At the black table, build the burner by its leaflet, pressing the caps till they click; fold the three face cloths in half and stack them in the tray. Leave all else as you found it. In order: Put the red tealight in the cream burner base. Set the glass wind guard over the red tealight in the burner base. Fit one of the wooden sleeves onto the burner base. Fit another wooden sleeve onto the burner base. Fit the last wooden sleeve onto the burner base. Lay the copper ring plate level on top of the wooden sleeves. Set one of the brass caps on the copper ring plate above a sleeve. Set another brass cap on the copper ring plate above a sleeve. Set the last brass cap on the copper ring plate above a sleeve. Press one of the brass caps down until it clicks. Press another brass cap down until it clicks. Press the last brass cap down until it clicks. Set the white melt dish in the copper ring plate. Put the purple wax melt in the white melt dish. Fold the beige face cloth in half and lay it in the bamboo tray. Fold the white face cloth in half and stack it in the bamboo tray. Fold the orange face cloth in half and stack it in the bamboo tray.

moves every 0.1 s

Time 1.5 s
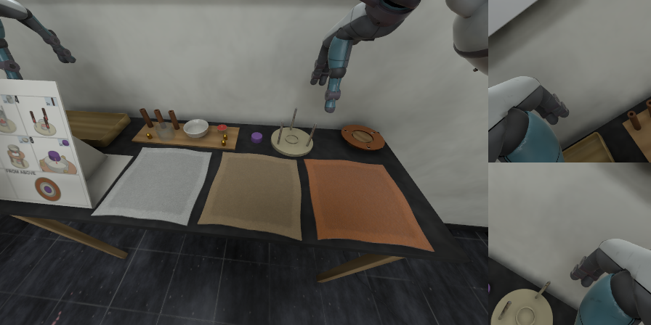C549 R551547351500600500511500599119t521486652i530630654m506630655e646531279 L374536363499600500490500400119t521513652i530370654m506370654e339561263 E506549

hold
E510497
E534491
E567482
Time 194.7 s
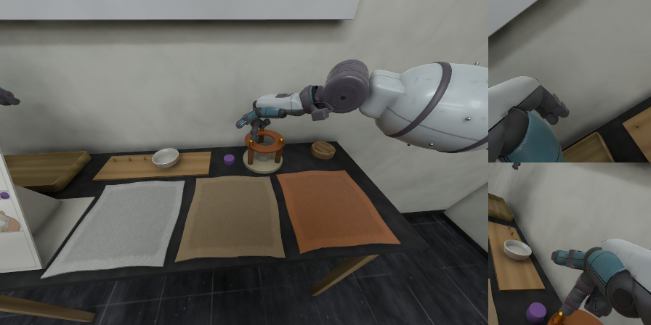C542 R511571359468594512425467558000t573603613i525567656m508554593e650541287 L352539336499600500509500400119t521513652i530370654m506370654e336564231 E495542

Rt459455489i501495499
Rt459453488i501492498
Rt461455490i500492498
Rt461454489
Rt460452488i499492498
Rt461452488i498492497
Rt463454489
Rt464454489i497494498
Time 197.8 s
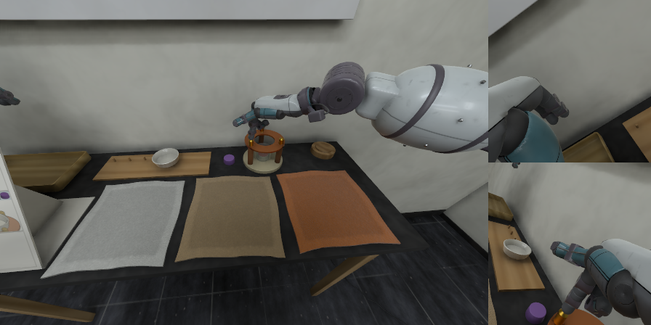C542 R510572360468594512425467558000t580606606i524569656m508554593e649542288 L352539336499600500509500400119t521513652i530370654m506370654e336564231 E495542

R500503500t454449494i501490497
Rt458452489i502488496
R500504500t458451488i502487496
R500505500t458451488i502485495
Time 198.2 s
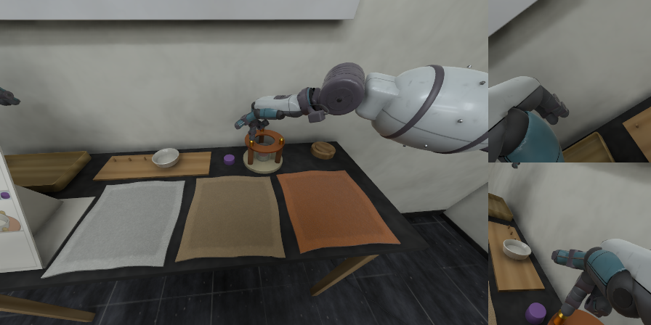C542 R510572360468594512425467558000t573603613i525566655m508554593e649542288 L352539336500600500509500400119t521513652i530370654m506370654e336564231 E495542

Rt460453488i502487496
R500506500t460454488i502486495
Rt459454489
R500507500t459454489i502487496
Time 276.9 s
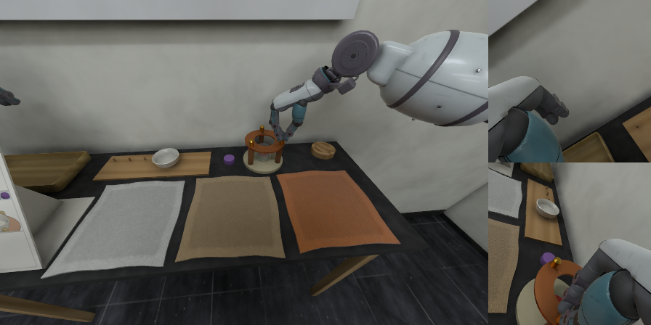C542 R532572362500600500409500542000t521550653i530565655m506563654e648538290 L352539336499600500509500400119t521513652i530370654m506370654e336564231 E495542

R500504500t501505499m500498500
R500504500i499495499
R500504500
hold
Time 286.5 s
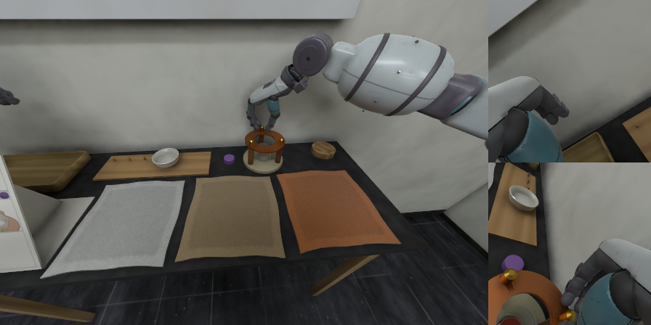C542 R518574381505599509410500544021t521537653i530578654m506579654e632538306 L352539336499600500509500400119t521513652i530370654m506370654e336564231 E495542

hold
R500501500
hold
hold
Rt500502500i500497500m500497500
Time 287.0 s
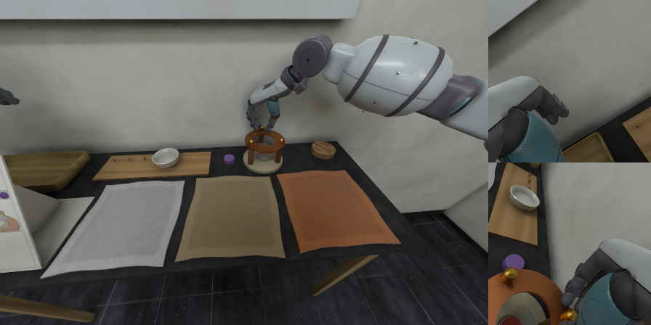C542 R518575382505599509410500543021t521537653i530578654m506579654e632539306 L352539336499600500509500400119t521513652i530370654m506370654e336564231 E495542

Rt500504500i500496500m500496500
Ri500496500m500496500
Rt500504500i500496500m500496500
Rt500503500i500496500m500496500
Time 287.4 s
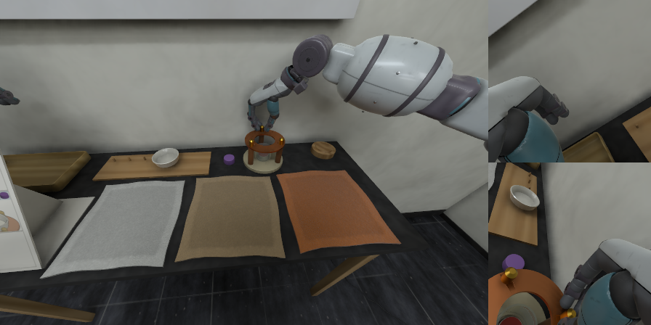C542 R518575382505599509410500543012t521541653i530574654m506574654e632539306 L352539336499600500509500400119t521513652i530370654m506370654e336564231 E495542

Rt500503500i500496500m500496500
Rt500503500i500495500m500495500
Rt500502499i500498499m500499499
R500500500t501508498i499495498m500498499
Rt502514495i499492496m500497497
Rt501512496i499493497m500496498
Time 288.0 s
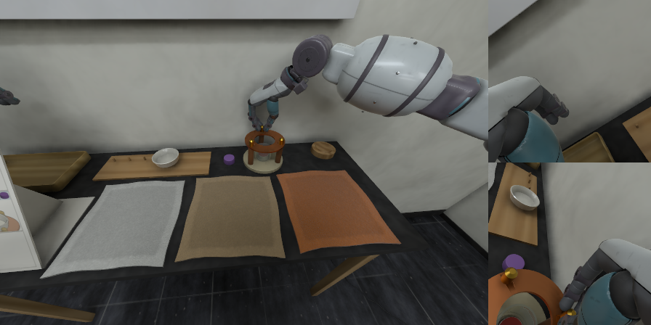C542 R518575382505599509410500543005t522545652i530570654m505571654e632539306 L352539336499600500509500400119t521513652i530370654m506370654e336564231 E495542

Rt501510497i500494498
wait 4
R500498500
hold
R500498500
R500497500t500511497i499493498m501496499
Rt500513496i499492497
R499497500t501514496i499491497m501495498
hold
hold
R500497500t500514495
hold
hold
R500498500t500507498i500496499m500497499
R500499500t500500501i500499500m500499500
Rt500499500i500501500m500501500
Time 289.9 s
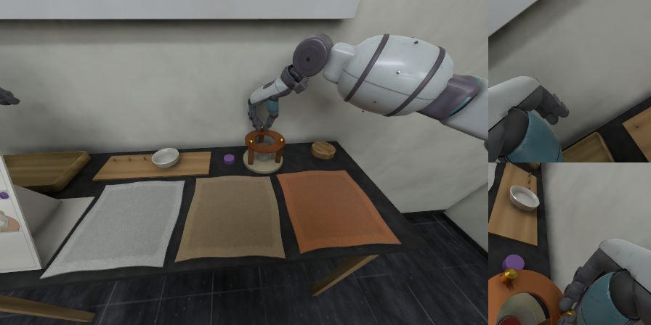C542 R518575381505599509410500543006t522544653i530570655m506571655e632539306 L352539336499600500509500400119t521513652i530370654m506370654e336564231 E495542

hold
Rt500500499i500501499m500501499
Rt500499500i500501500m500501500
Rt500495500i500505500m500506500
Rt500493500i500508500m500507500
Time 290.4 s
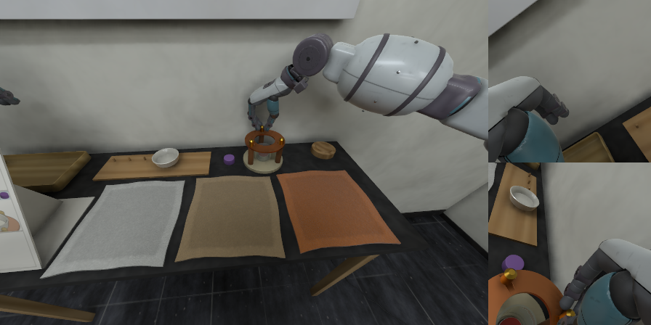C542 R518575382505599509410500543010t522542653i530572654m506573655e632539306 L352539336499600500509500400119t521513652i530370654m506370654e336564231 E495542

Rt500495500m500505500
Rt500498500i500503500
hold
hold
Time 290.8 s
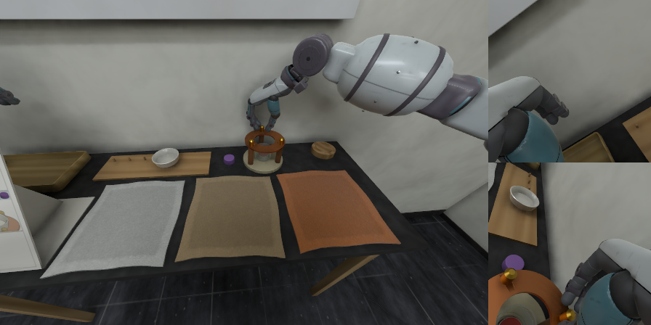C542 R518575382505599509410500543022t522537653i530579654m506579655e632539306 L352539336499600500509500400119t521513652i530370654m506370654e336564231 E495542

R500495500e500494500
R500489500
R500486500
R501488498
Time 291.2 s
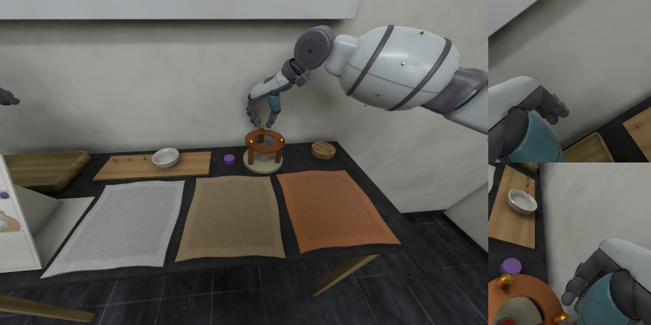C542 R518570382505599509410500543022t522537653i530579654m506579655e632536306 L352539336499600500509500400119t521513652i530370654m506370654e336564231 E495542

R506491493499500500500
R511495486498500501500
R514498481497500501500
R515499479497500501500
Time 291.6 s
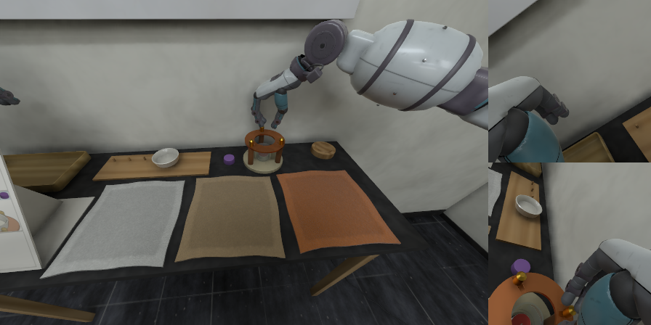C542 R523568375504600506410501543022t522537653i530579654m506579655e636536303 L352539336500600500509500400119t521513652i530370654m506370654e336564231 E495542

R515500480497500502500
R515500480497499502500e518499482
R515500480497499501500
R515500480497500501500
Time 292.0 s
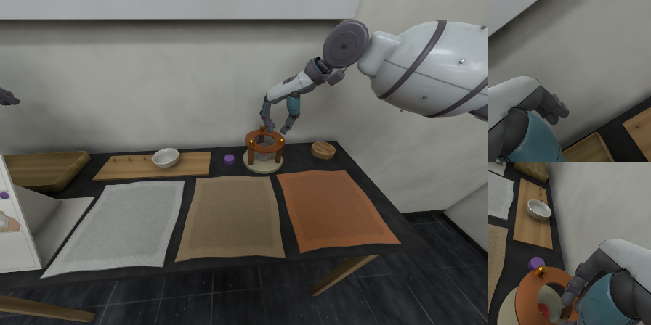C542 R529568366501600503409500542022t522537653i530579654m506579655e643536295 L352539336500600500509500400119t521513652i530370654m506370654e336564231 E495542

R512502483497500501500
R509503488497499501500
R505505494
R502507498
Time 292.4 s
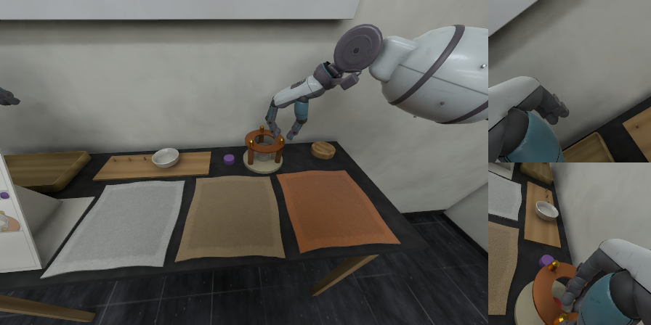C542 R532570361500600500409500542022t522537653i530579654m506579655e648537290 L352539336500600500509500400119t521513652i530370654m506370654e336564231 E495542

R500505500
hold
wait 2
R500501500
R500504500
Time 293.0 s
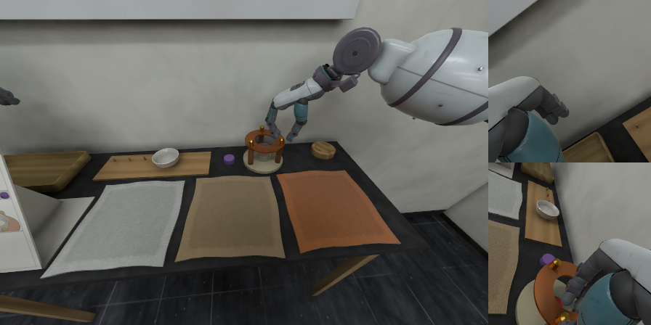C542 R532571361500600500409500542022t522537653i530579654m506579655e648538290 L352539336499600500509500400119t521513652i530370654m506370654e336564231 E495542

R500506500
R500506500
R500506500
R500506500
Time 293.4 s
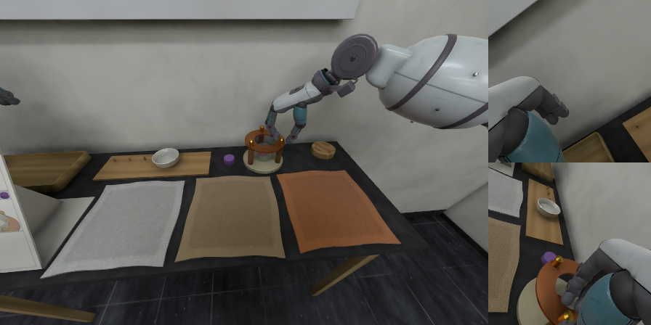C542 R532573361500600500409500542022t522537653i530579654m506579655e648539290 L352539336499600500509500400119t521513652i530370654m506370654e336564231 E495542

R500505500
R500504500
hold
R500501499
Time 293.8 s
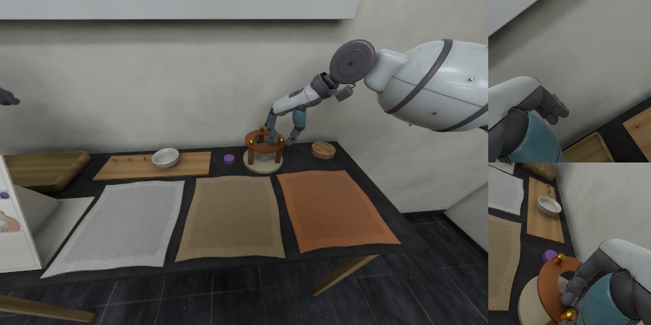C542 R532575361500600500409500542022t522537653i530579654m506579655e648540290 L352539336499600500509500400119t521513652i530370654m506370654e336564231 E495542

hold
R500500500
Rt500503500i500498500m500497500
R500500500500501500500t500505500i500496500m500495500
Rt500505500i500496500m500495500
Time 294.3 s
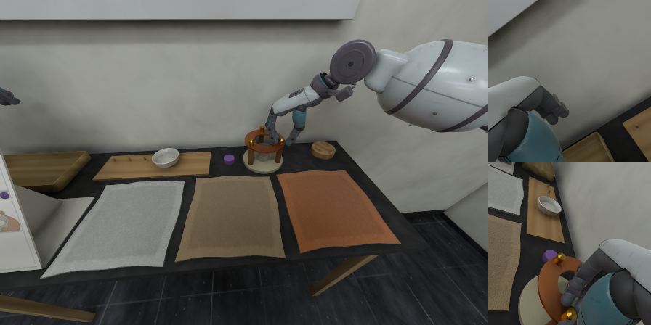C542 R532575361500600500409500542017t522539653i530577654m506577655e648540290 L352539336499600500509500400119t521513652i530370654m506370654e336564231 E495542

Rt500505500i500496500m500495500
Rt500504500i500496500m500495500
Rt500504500i500496500m500495500
Rt499499500i500496500m500500499
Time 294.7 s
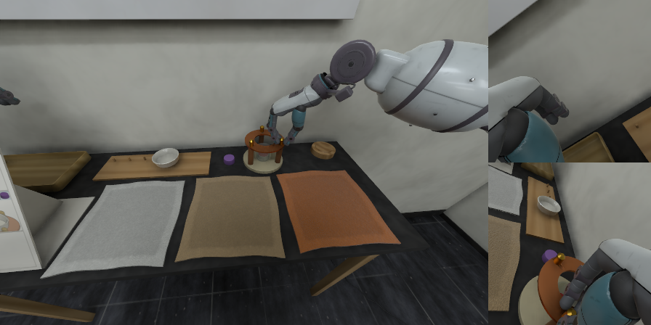C542 R532575361500600500410500543008t522543654i530572655m506572655e648540290 L352539336499600500509500400119t521513652i530370654m506370654e336564231 E495542

Ri500495500
Rt500506498i500498499m500496498
Rt501512497i500495498m500494499
hold
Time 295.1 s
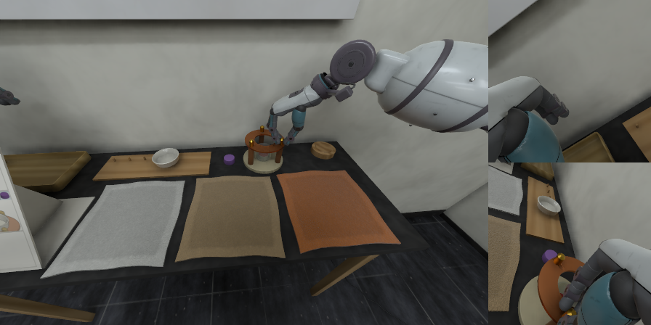C542 R532575361500600500410500543006t522544653i530570654m506571654e648540290 L352539336500600500509500400119t521513652i530370654m506370654e336564231 E495542

Rt501512497i499494498
Rm501495498
Rt500510497
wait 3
R500499500
hold
R500498500
hold
R500497500t500512496i500493497m500493497
Rt500514496i500492497
Rt500515494i500491496m500492496
